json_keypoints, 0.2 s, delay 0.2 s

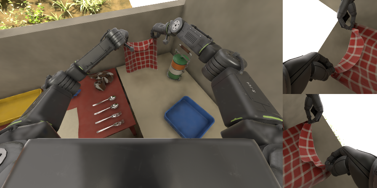R 775 -86 1123, 47 16 -87, 53 74 43, 0, tips 13 39 102, 20 46 104, 5 46 104, -8 36 47, -18 35 43. L 709 107 1124, 47 16 -87, -87 26 -43, 0, tips 15 -46 99, 20 -45 104, 4 -44 103, -9 -36 47, -18 -35 43. Base. Head 0 60. Camera 123 0 1483, 50 0 -87, 0 -100 0
{"right": {"points": [717.8, -105.0, 1226.7, 769.3, -92.9, 1118.5, 779.8, -78.2, 1127.0], "thumb": [13.3, 39.0, 102.2], "index": [20.2, 46.1, 104.3], "middle": [5.1, 45.8, 104.3], "ring": [-8.5, 35.9, 47.0], "little": [-18.3, 35.3, 42.5]}, "left": {"points": [652.3, 87.6, 1227.7, 700.6, 109.7, 1119.6, 717.9, 104.5, 1128.1], "thumb": [14.5, -46.2, 99.1], "index": [20.2, -44.9, 104.0], "middle": [4.5, -44.4, 103.3], "ring": [-8.6, -35.8, 47.4], "little": [-18.3, -35.2, 42.9]}, "base": [0.0, 0.0, 0.000], "head": [0.000, 1.046]}

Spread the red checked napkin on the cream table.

{"right": {"points": [718.2, -105.2, 1204.7, 769.7, -93.2, 1096.5, 780.3, -78.4, 1105.0], "thumb": [15.3, 54.7, 94.4], "index": [17.8, 37.8, 100.8], "middle": [4.5, 36.8, 99.8], "ring": [-8.6, 36.1, 47.0], "little": [-18.0, 35.3, 42.4]}, "left": {"points": [652.4, 87.5, 1205.3, 700.7, 109.6, 1097.3, 718.0, 104.4, 1105.8], "thumb": [18.6, -71.6, 78.9], "index": [16.1, -27.2, 94.5], "middle": [3.6, -27.8, 93.1], "ring": [-8.7, -35.9, 47.3], "little": [-18.0, -35.2, 43.2]}, "base": [0.0, 0.1, 0.000], "head": [0.002, 1.046]}
